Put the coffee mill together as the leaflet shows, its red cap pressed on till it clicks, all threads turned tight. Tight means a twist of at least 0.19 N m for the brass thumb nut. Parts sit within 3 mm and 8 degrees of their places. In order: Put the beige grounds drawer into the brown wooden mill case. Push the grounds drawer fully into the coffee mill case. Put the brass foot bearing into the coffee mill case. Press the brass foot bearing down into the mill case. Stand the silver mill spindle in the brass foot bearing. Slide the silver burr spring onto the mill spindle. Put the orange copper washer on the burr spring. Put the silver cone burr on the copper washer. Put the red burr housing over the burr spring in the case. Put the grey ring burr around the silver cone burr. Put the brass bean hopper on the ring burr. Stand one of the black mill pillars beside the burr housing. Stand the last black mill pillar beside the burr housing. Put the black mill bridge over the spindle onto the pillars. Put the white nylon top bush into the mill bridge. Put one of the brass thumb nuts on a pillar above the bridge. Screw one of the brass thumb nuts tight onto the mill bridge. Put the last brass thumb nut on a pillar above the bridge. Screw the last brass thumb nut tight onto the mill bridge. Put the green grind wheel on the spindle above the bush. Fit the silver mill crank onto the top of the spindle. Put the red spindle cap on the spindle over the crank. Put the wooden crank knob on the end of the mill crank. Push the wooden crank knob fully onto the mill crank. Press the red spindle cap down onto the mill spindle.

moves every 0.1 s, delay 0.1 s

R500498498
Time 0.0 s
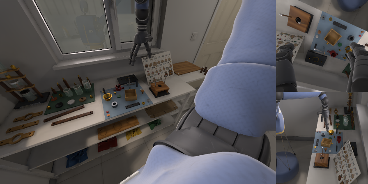C542 R511566419500600500424501435152t500408677i515590678m485590678e601460357

B500504506
B501513521
B501523538
R495498497 B501530550
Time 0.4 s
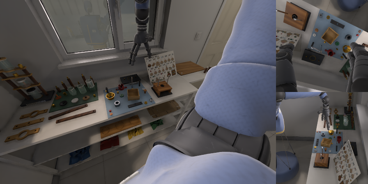C542 R510567418500600500424500435152t500408677i515590678m485590678e599460356

B501530550
B501525542
B501514524
hold
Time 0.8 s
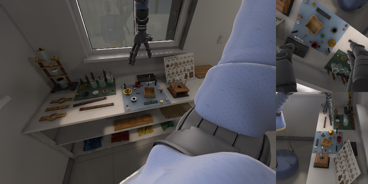C542 R512566419501600501424501435152t500408677i515590678m485590678e604460357

hold
hold
hold
hold
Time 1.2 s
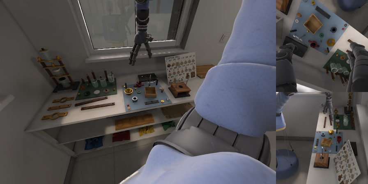C542 R511567419500600500424500435152t500408677i515590678m485590678e601460356

hold
hold
hold
hold
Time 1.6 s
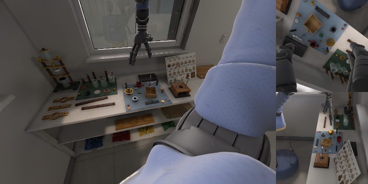C542 R512566419500600500424500435152t500408677i515590678m485590678e601460357

R499498498
hold
hold
hold
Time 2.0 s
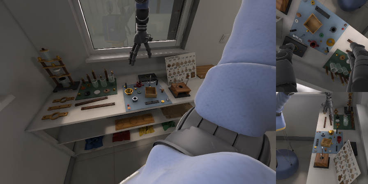C542 R511566419500600500424500435152t500408677i515590678m485590678e601460357

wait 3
R500497498t500501500i500499500m500499500
R502489499500498500500t500509500i500491500m500491500
R504484500500495500500t500512500i500488500m500488500
R508495501500490500500t500511499i500489499m500489499
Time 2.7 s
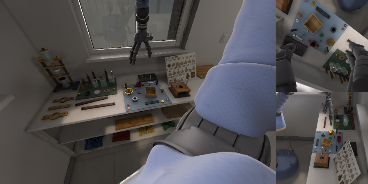C542 R512563419500600500426500433142t500417677i515581679m485581679e601458355

R512512502500485500500t500508499i500490499m500490499
R513520503500482500500t500506500i500496500m500496500
R512519503501481500500t500501500
R510517501501481500500t500504502i500492501m500492501
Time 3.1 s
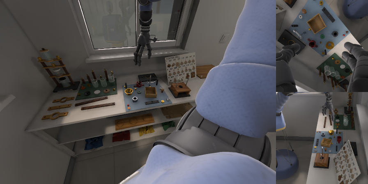C542 R517570421500600500446500416126t500425677i515574678m485574678e604461355

R510516500500481500500t500499500i500497500m500497500
R509515501500481500500t500504500i500497500m500497500
R510515502501482500500t500519501i500488501m500488501
R509514501501482500500t500503500i500498500m500498500
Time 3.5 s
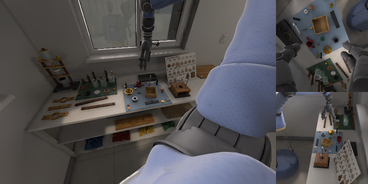C542 R522578422500600500471500404112t500432678i515566679m485566679e607463356

R509513501500481500500t500496499i500505499m500505499
R508513501500481500500i500508499m500508499
R508514501501482500500
R508514500501481500500
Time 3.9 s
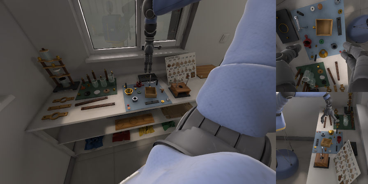C542 R525584423500600500499500400120t500428677i515570678m485570678e608465357

R508513501500481500500t500499500
R507513501500482500500
R506513501500481501500
R507513500500481500500
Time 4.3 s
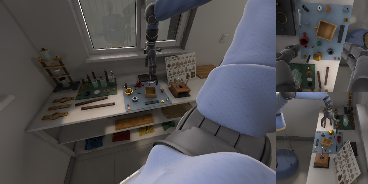C542 R529591424500600500528500404121t500427677i515570678m485570678e610466358

R507513500501481500500
R506514500501482500500
R506514500500482500500
R505514500500481500500
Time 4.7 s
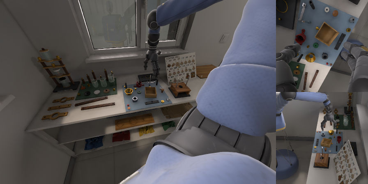C542 R531598425500600500554500416121t500427677i515571678m485571678e609468359

R505515500501481500500
R504515500501482500500
R504515500500481501500
R505515500500482500500
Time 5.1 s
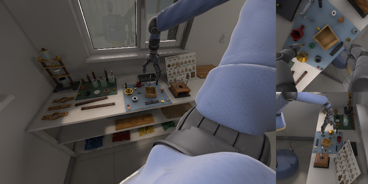C542 R533605426500600500576500434121t500427677i515571678m485571678e609469361

R504517500500481500500
R503517499501481500500
R503517499501482500500
R504518499500482500500
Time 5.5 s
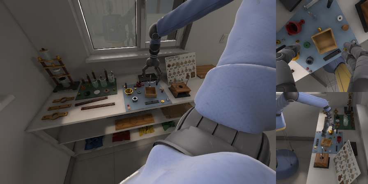C542 R535613426500600500591500458121t500427677i515571678m485571678e607471363

R503520500500482501500
R502521500501481501500
R502522499501482500500
R501520498500485500500
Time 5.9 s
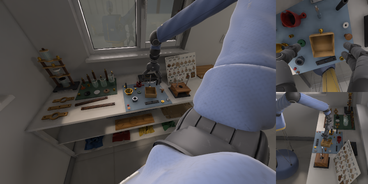C542 R536623426500600500599500485121t500427677i515571678m485571678e605473367

R500517498500488500500
R500509498501493500500
hold
R500498499
